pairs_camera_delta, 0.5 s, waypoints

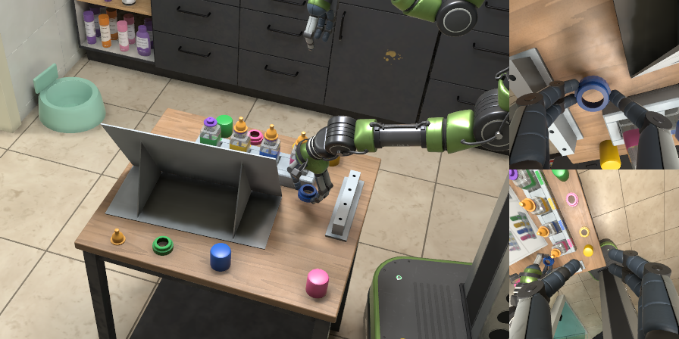R 160 -335 1796, -4 74 68, 51 -57 65, 39, tips 0 -28 145, 12 28 147, -12 27 147. L 135 55 1783, -5 74 67, -76 -47 45, 41, tips 0 29 145, 12 -29 146, -12 -30 146. Base. Camera 1299, 4 -74 -68

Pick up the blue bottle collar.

R: position x=+1 y=+0 z=+0 grip=+1 index index_x=+0 index_y=+0 index_z=+0 middle middle_x=+0 middle_y=+0 middle_z=+0 | L: position x=+8 y=-84 z=-99 rotation rx=-0.1 ry=+2.1 rz=+1.2 grip=-15 thumb thumb_x=+0 thumb_y=-24 thumb_z=-9 index index_x=+0 index_y=+20 index_z=-6 middle middle_x=+0 middle_y=+21 middle_z=-6 | base forward=+0 left=+0 turn_left=+0.0
